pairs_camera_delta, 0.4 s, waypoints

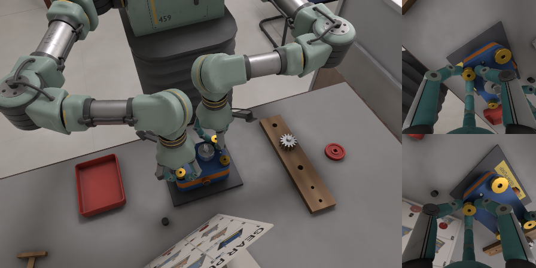R -53 98 762, 5 60 80, 83 -47 30, 26, tips 0 -21 146, 18 10 146, -18 10 146. L 39 13 819, 5 59 80, 27 77 -58, 25, tips 0 21 146, 18 -12 146, -17 -8 146. Base. Camera 763, -5 -59 -80

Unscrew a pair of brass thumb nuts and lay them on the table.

R: position x=+0 y=+0 z=+0 rotation rx=-0.4 ry=-7.6 rz=-10.4 grip=-20 thumb thumb_x=+0 thumb_y=+12 thumb_z=-4 index index_x=-17 index_y=-8 index_z=-8 middle middle_x=+16 middle_y=-8 middle_z=-8 | L: position x=+1 y=+1 z=-1 rotation rx=-0.5 ry=-7.6 rz=-10.3 grip=-19 thumb thumb_x=+0 thumb_y=-12 thumb_z=-5 index index_x=-17 index_y=+12 index_z=-9 middle middle_x=+18 middle_y=+8 middle_z=-8 | base forward=+0 left=+0 turn_left=+0.0
